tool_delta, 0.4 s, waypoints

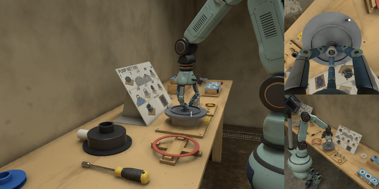R 185 268 933, -1 100 0, -100 -1 1, 27, tips 0 -22 146, 19 11 146, -18 11 146. Base. Camera 372, -1 23 97, 100 4 0

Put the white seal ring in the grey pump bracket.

R500500504500500536483t500514493i482490490m517490490
